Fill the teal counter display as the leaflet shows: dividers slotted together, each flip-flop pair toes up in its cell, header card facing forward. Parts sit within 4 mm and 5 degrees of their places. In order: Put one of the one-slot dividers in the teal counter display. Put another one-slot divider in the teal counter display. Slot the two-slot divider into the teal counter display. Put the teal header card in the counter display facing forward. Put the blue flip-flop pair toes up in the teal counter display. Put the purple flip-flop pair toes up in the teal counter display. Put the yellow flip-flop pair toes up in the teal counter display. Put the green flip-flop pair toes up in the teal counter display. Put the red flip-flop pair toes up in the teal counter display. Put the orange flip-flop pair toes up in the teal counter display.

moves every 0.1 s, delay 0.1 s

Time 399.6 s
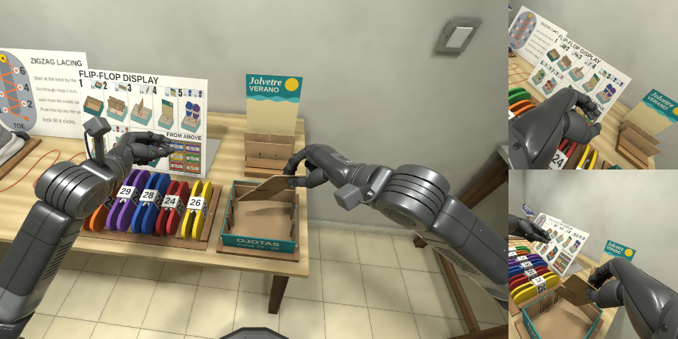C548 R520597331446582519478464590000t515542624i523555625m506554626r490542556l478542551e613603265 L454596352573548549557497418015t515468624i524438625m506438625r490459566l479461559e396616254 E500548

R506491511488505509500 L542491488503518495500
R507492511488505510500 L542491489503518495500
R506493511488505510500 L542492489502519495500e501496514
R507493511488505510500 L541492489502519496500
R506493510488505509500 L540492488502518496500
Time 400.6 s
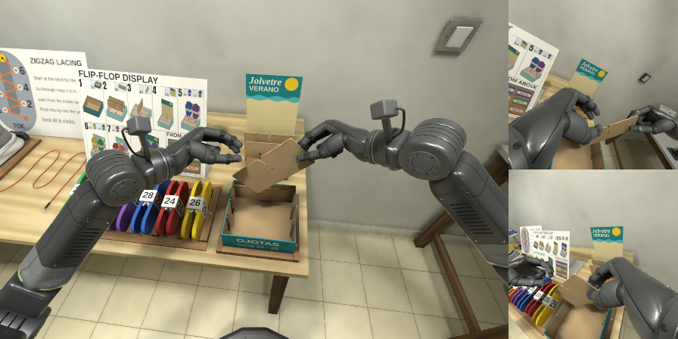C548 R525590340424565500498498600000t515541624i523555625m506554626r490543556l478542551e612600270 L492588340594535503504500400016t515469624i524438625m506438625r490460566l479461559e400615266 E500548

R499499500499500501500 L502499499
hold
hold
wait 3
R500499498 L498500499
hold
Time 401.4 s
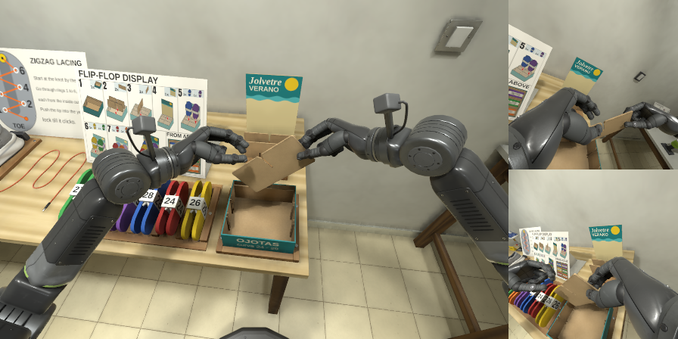C548 R525589340423564499498500600000t515541624i523555625m506554626r490543556l478542551e612601270 L493588339594534502502500400016t515469624i524438625m506438625r490460566l479461559e401615267 E500548

hold
L499499500500501500500
hold
hold
L506506501499500499500
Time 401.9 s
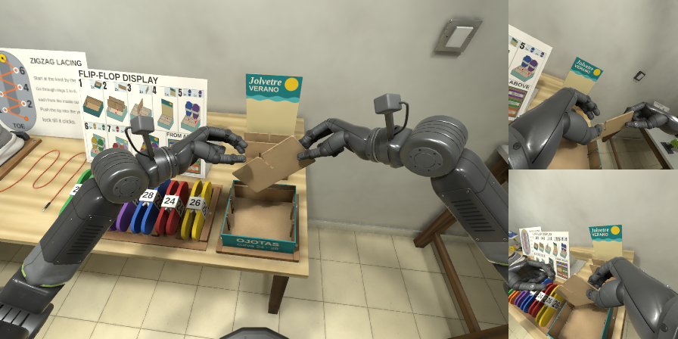C548 R526589340423564499498500600000t515541624i523555625m506554626r490543556l478542551e612601270 L493588339594534501501500400016t515469624i524438625m506438625r490460566l479461559e400614267 E500548

L512512503
L514515503499500499500
L512512501t500497500i500503500m500502500
L510511499t500495500i500505500m500504500
L509509498t500495500i500505500
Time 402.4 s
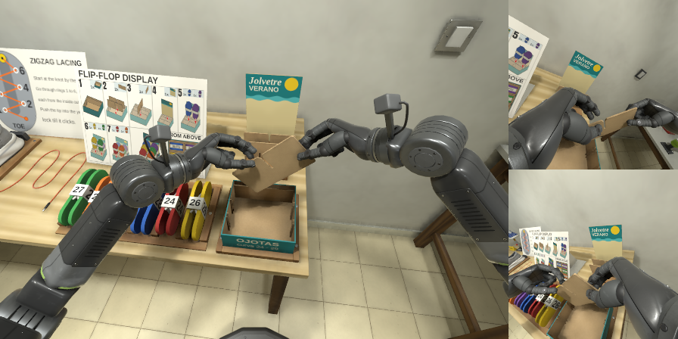C548 R526589340423564499498500600000t515541624i523555625m506554626r490543556l478542551e612601270 L498594340594533501501499400012t515467624i524440625m506440625r490460566l479461559e405618266 E500548

L506506498t500495500i500505500m500504500
Lt500496500i500505500m500504500
Lt500496500i500506500m500504500
Lt500496500m500504500
Lt500500499i499501499m500504500
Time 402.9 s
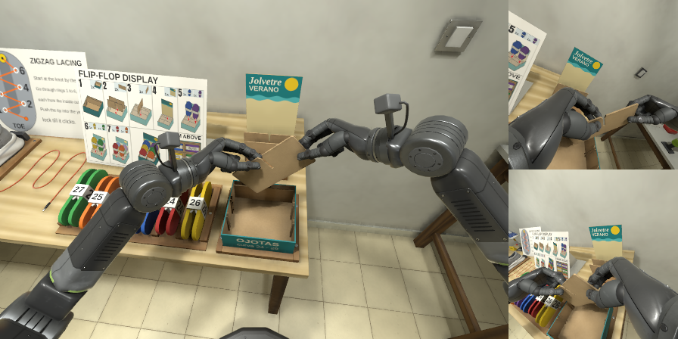C548 R526589340423564499498500600000t515541624i523555625m506554626r490543556l478542551e612601270 L500596340594533501501499400001t515462625i525447626m506446625r490460566l479461559e407619266 E500548

Lt500497499i499503499m500500499
Lt501492497i498505498m500501499r500500499l500500499
Rt500507498i499495498m500495497 Lt501487496i498507498m500502498r500500497l500500497
Rt500501500i500501500m500499500 Lt501487496m499504499l501500497
Rt500499500m500501500 Li498508497m499504498r500500497
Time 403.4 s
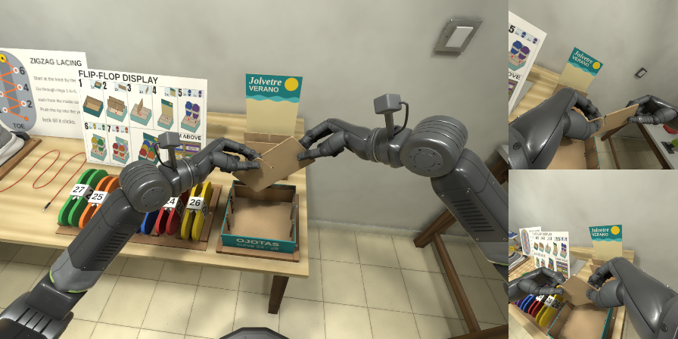C548 R526589340423564499498500600000t515540624i523555625m506555626r490543556l478542551e612601270 L500596340594533501501499400000t515460624i524447626m506446625r490460564l479461557e407619266 E500548

Rt500499500i500502500m500501500 Lt501489496r500500497l501499498
Rt500498499i500502500m500502499 Ll500500498
Rt500498499i500503500m500503499 Lr500500497l500500498
Rt500492499i500507500m500507499r500498503l500499503 Li499506498r500500497l500500498
Rt500493500i500504500r500497504
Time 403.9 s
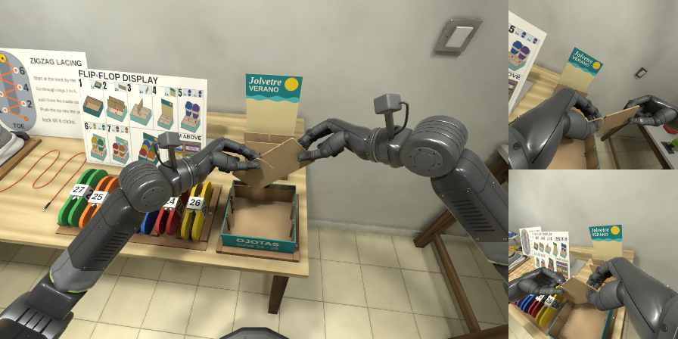C548 R526589340423564499498500600008t515536624i523560625m506559626r490543557l478541551e612601270 L500596340594533501501499400000t514461624i524448626m506446624r490460560l479461554e407619266 E500548

Rm500504500r500498506l501498506 Lr500499497l500499498
Rm500501500
R504495500i501500500l500500503
R512488500r500500502l500500502
R521487504500501498500r500500502l500500502 Lr499499499l500499499
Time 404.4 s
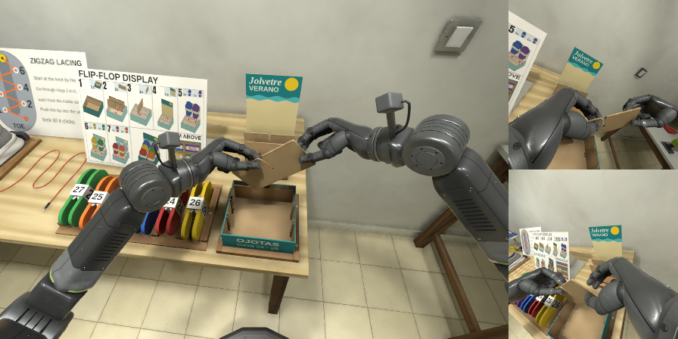C548 R528588340423564499498500600016t515531624i524562625m506563625r490540563l478540557e614599269 L500596340594533501501499400000t515461624i524448626m506446625r490459557l478460552e407619266 E500548

R527493512501502495500r500500502
R527506521501504491500r500500502 L499500500500501501500
R521521529501505488500 L499501500500501504500r500498499
R515527529501505487500 L499502501501501509500
R509522522501504490500 L500503501502502513500
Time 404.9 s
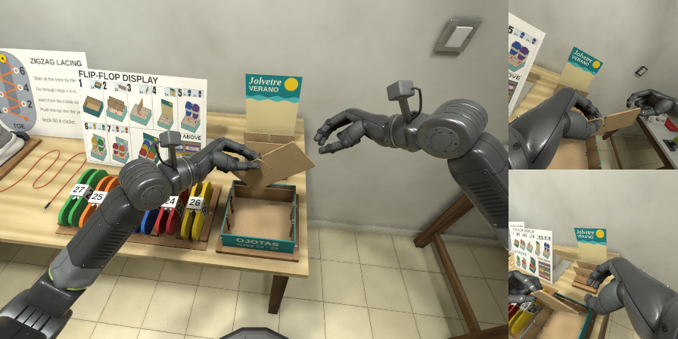C548 R539593351434575504504499600016t515531624i524562625m506563625r490540566l478540559e615596271 L500597340592539500500499400000t514461624i524448626m506446625r490457556l478459551e406618268 E500548

R505513513501503494500 L500503500503503516500
R502506506 L501503499503503518500
R501501502 L501504499503503518500
R500500500500500499500 L501504499502503518500
L501505499502503518500
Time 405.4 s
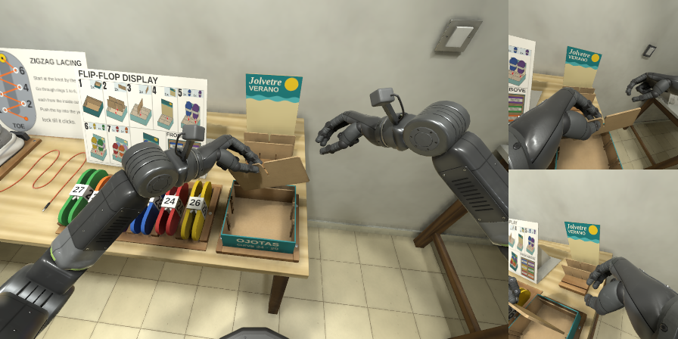C548 R541597355438578506507498600016t515531624i524562625m506563625r490540566l478540559e614596272 L500600340577564498495503400000t514461624i524448626m506446625r490457556l478459551e406612277 E500548

R499499499 L501505500503503518500
L501507500503503518500
L501509499502503517500
L501509498502502514500
L501509499502501510500
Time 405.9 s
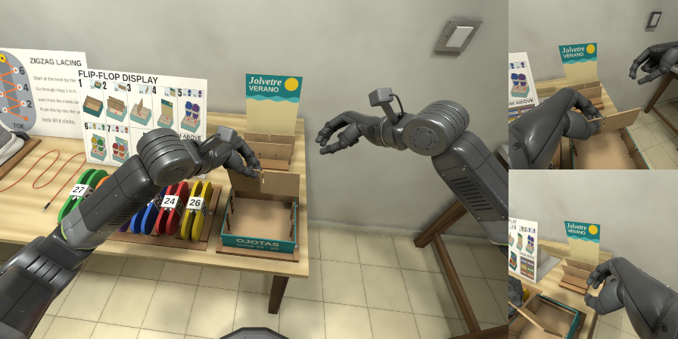C548 R541597355439579506507498600016t515531624i524562625m506563625r490540566l478540559e614596272 L500605340555583498489505401000t514461624i524448626m506446625r490457556l478459551e409606286 E500548

L500506499501501506500
hold
L499500499500500501500
hold
hold
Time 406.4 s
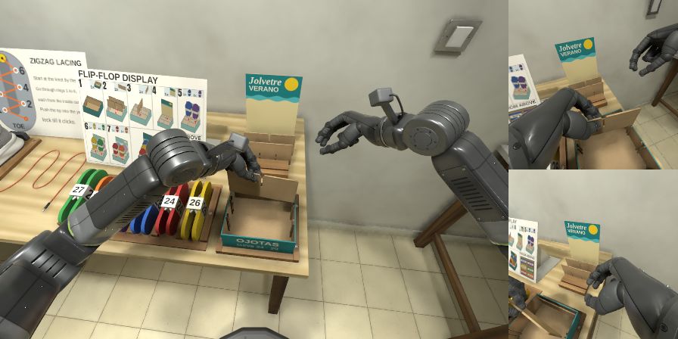C548 R541597355439579506507498600016t515531624i524562625m506563625r490540566l478540559e614596272 L500608341550587498488505401000t514461624i524448626m506446625r490457556l478459551e410606287 E500548

hold
L499501498499498498500
L499503498497495496500
L499503498497494496500
L499502499497494496500
L499501499498496497500
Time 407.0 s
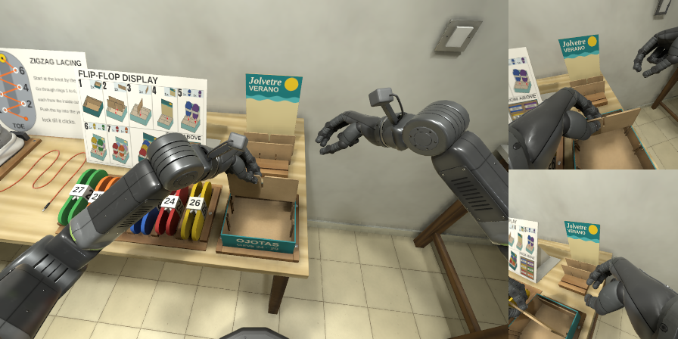C548 R541597355439579506507498600016t515531624i524562625m506563625r490540566l478540559e614596272 L500609340555584499495502400000t514461624i524448626m506446625r490457556l478459551e410608285 E500548

hold
L499500499500499500500
hold
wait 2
L499500498
L498501498i498507497
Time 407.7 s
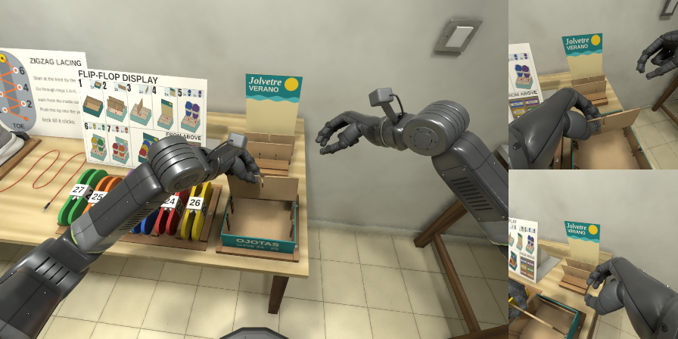C548 R541597355439579506507498600016t515531624i524562625m506563625r490540566l478540559e614596272 L500609340555583499497501400000t514461624i524448626m506446625r490457556l478459551e410608284 E500548

L498504499
L498506500
L498507499
L497506499
L498506499500500501500
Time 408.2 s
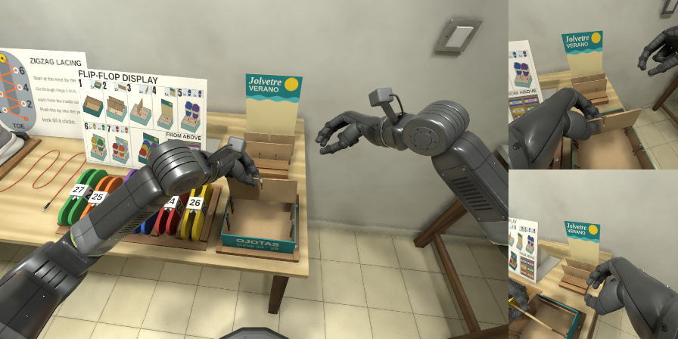C548 R541597355439579506507498600016t515531624i524562625m506563625r490540566l478540559e614596272 L499612340555583499497501400000t514461624i524448625m506446625r490457556l478459551e409610283 E500548

L500506499500500503500
L503508499500500504500
L504510499501500504500
L503514498e501502499
L501516498500500501500e499503496
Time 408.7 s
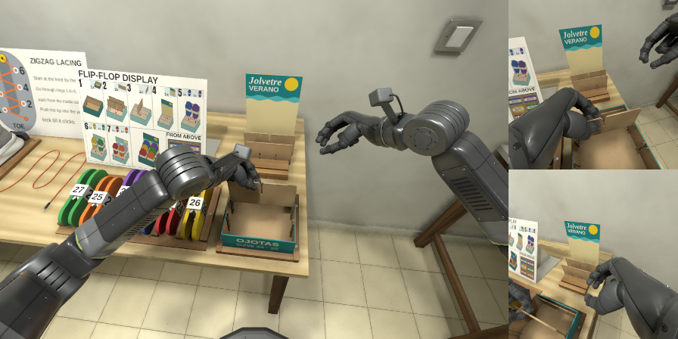C548 R541597355439579506507498600016t515531624i524562625m506563625r490540566l478540559e614596272 L500617340551586499497501400000t514461624i524448626m506446625r490457556l478459551e411610283 E500548

L499518499
L499518499
L499518499
L499515499
L500512499
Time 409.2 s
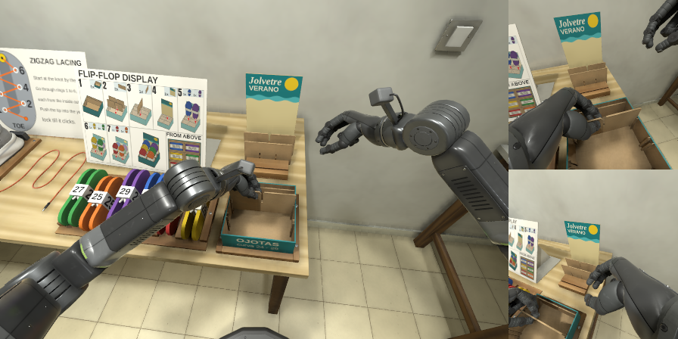C548 R541597355439579506507498600016t515531624i524562625m506563625r490540566l478540559e614596273 L501626340551586499497501400000t514461624i524448626m506446625r490457556l478459551e410613279 E500548

L499509499
L500505499
L499502499
hold
hold
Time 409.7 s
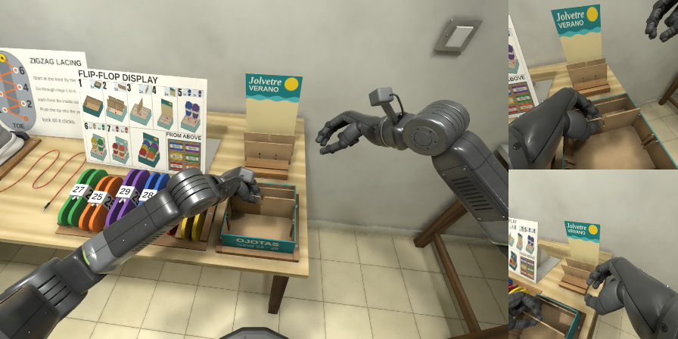C548 R541597355439579506507498600016t515531624i524562625m506563625r490540566l478540559e614596273 L500629340551586499497501400000t514461624i524447626m506446625r490457556l478459551e410614278 E500548

Lt501494498i499503499m500502499
Lt499500500i500501500m500501500
Lt500501500i500499500m500499500
Lt500502500i500498500m500498500
Lt500502500i500498500m500497500
Lt500503500i500497500m500497500
Lt500505500i500492500m500494500r500502504l500501503
hold
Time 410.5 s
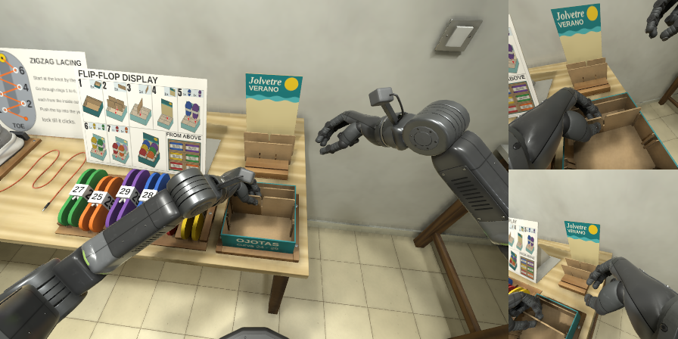C548 R541597355439579506507498600016t515531624i524562625m506563625r490540566l478540559e614596273 L500630340551586499497501400008t514465624i524443626m506441625r490457556l478459551e410614277 E500548

Lt501503500r500502507l501502506
Lr500500504
Lr500500504l500500503
Lt500501500r500500502l500500502
Lr500500502
hold
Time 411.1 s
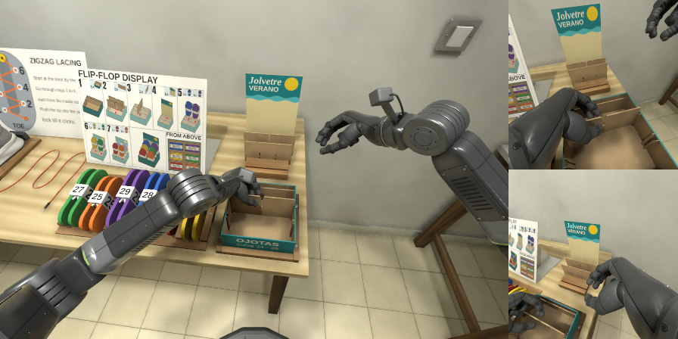C548 R541597355439579506507498600016t515531624i524562625m506563625r490540566l478540559e614596273 L500630340551586499497501400016t515469624i524438626m506438625r490459565l478461558e410614278 E500548

Lr500501501l501500501
L499497499r500501501
L499489499
L499479500t500503500i499497499m500497500r500500501
L495468501501498500500t500508500i499492499m500491500
L489463502501496499500t500513500i500486500m500486501
L476469504502491496500t500513500i500487500m500488500e486491500
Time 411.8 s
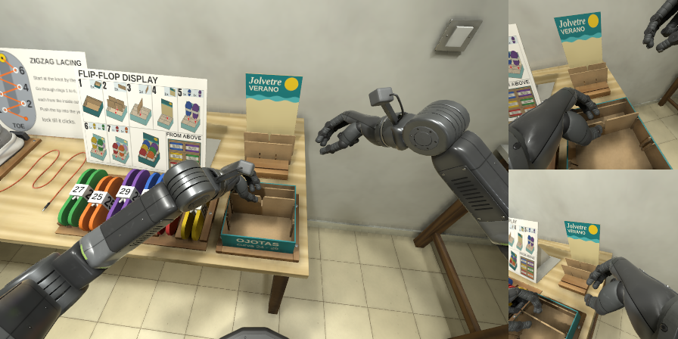C548 R541597355439579506507498600016t515531624i524562625m506563625r490540566l478540559e614596273 L499621341551586501499502400026t515474624i523433625m506432625r490460566l479461559e410611281 E500548

L464480507503486494500t500508500m500493500
L455488509503483493500i500497500
L455490509503483493500
L455491509503483494500
R499499500 L457492509504483494500
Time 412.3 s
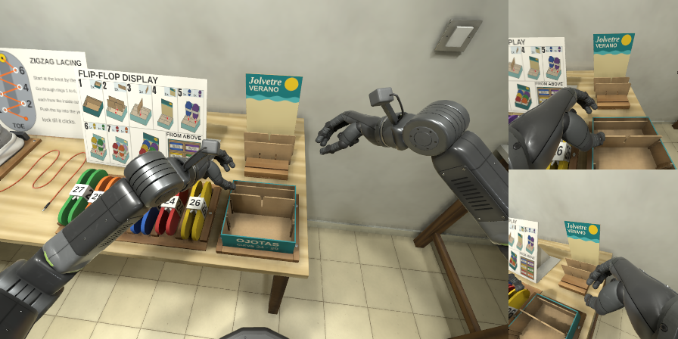C548 R541597355439579506506498600016t515531624i524562625m506563625r490540566l478540559e614596273 L481612346557580518524505403047t515484624i524422625m506423625r490460566l479461559e399610272 E500548

R495503508501501499500 L457492509504482493500
R489507519501501498500 L457492509504482493500e483498479
R482513532500501497500 L457491510503483493500
R477516541500502495500 L457492511503483494500
R474519546501502495500 L457492510504483494500
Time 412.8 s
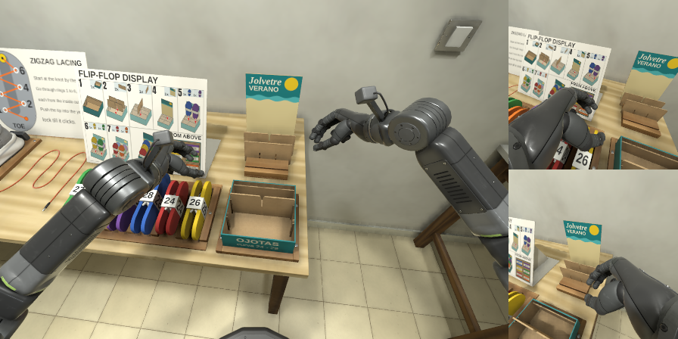C548 R537601364441581507508497600016t515531624i524562625m506563625r490540566l478540559e605598282 L460607352557572540552506415047t515484624i524422625m506423625r490460566l479461559e391609263 E500548

R474519547501502495500 L458492509504483493500
R474520548501503495500 L458491509504483493500
R474520546501503495500 L459491509503483493500e496499490
R475522545502502495500 L460492509503483494500e497499492
R479522541502502496500 L464492508503485495500e499500495
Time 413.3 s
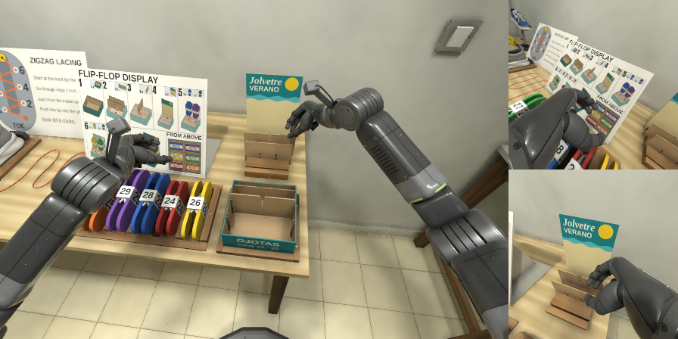C548 R524612388448585509510496599016t515531624i524562625m506563625r490540566l478540559e585597297 L439603357551562560575502434047t515484624i524422625m506423625r490460566l479461559e389609256 E500548

R484520530 L473494506503488496500e501502497
R490515519 L482495504502492497500
R497508509 L491496501501495498500
R500503504 L497497500
L500498499
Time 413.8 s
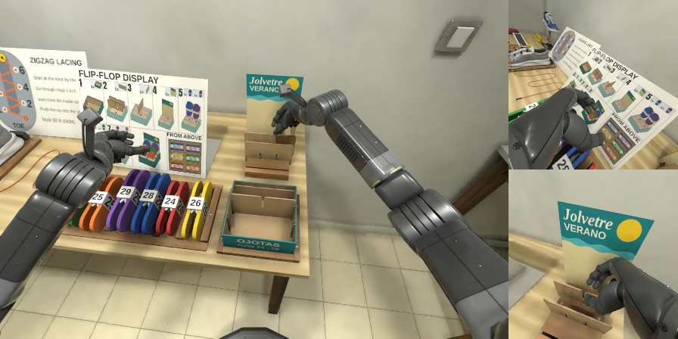C548 R518620399451587510511495599016t515531624i524562625m506563625r490540566l478540559e576595301 L428601360544557569585499447047t515484624i524422625m506423625r490460566l479461559e390610255 E500548

hold
hold
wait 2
L503498499
R502498499
hold
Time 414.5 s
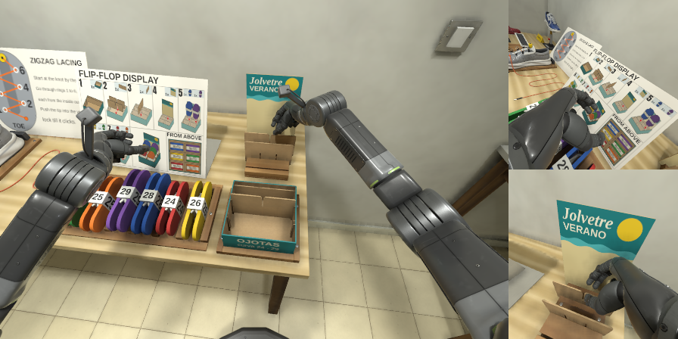C548 R518620400451587511512494599016t515531624i524562625m506563625r490540566l478540559e576595302 L428601361544557569585500447047t515484624i524422625m506423625r490460566l479461559e390610255 E500548

hold
hold
R502506499
R503513500
R503516499
R501513499t500501500i500498500m500497500
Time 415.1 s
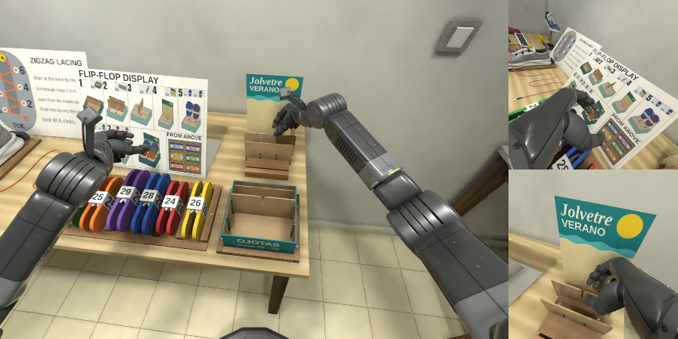C548 R519624400451586511512495599016t515531624i524562625m506563625r490540566l478540559e575596301 L428601361544557569585500447047t515484624i524422625m506423625r490460566l479461559e390610255 E500548

R501512499t500504500i500496500m500495500
R500512499i500496500m500495499
R501507499t500503500i500495500m500495499
Rt500503500i500495500m500495500
Rt500503500i500495500
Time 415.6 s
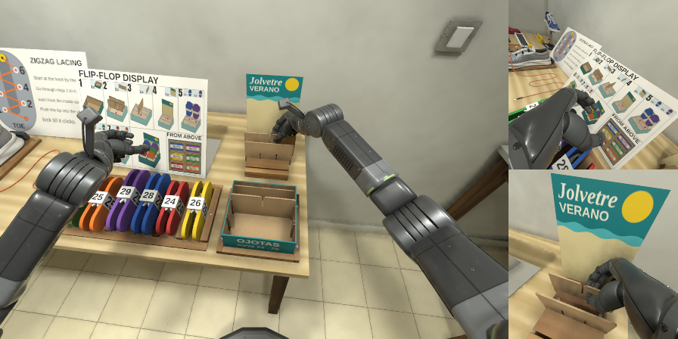C548 R518629400451586511512495599007t515535624i524557625m506556625r490540566l478540559e575598300 L428601361544557569585500447047t515484624i524422625m506423625r490460566l479461559e390610255 E500548

Rt500503500i500495500m500496500
Rt500503500m500496500
Rt500501500i499499500m500499500
Rt501505499i499498499m500499499r500500499
R501494499t501510496i498496498m500497497r500500497l500500498
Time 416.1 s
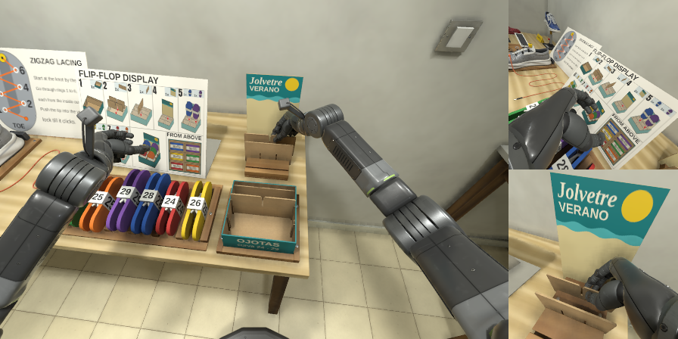C548 R519629400451586511512494599001t515537625i524553626m506553626r490540566l478540559e575598300 L428601361544557569585500447047t515484624i524422625m506423625r490460566l479461559e390610255 E500548

R501484499t501511496m500496497l501500497
R501470499t501511497i499494498m500494498r500500497
R500459497t501510497r500500497l501501498 L501498498
R499453491l500500498e510485506
R498449483m499495497r500500497l500500498
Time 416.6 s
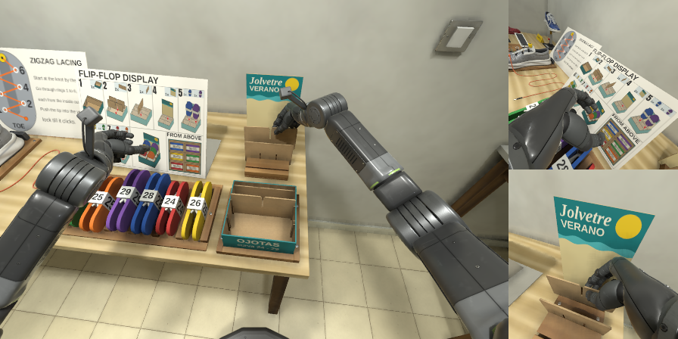C548 R519617400451586511512494599000t515538624i524552625m507552625r490540561l479540556e577594302 L428601360544557569585500447047t515484624i524422625m506423625r490460566l479461559e390610255 E500548

R498458471499500500500
R496473457r500501497l500501498 L501499499
R495489447
R494497442
R493500441r500501498l500501498
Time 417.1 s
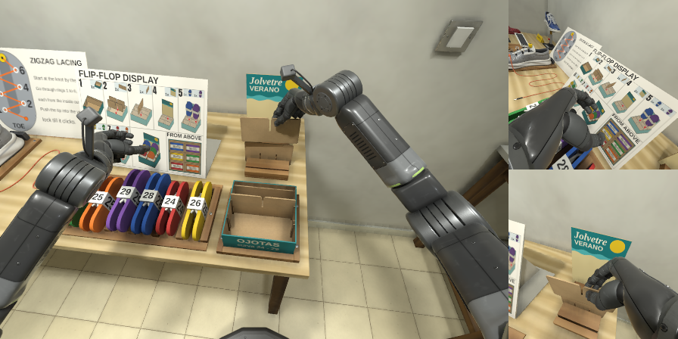C548 R516602381451587511513494599000t515538624i524552625m506552625r490541558l478541553e586597296 L428601360544557569585500447047t515484624i524422625m506423625r490460566l479461559e390610255 E500548

R493500441e517514480
R493500441e516512482
R493500442r499502499
R493501441
R493500442
